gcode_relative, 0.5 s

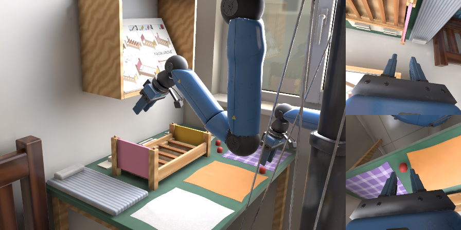R 330 -129 801, 25 8 -97, -33 95 0, 36. L 426 377 1045, 58 34 -74, -50 86 0, 36. Base. Camera -739 779 1399, 87 -39 -29, -41 -91 2

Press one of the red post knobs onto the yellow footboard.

T1 G91 G1 X8.1 Y3.3 Z-31.7
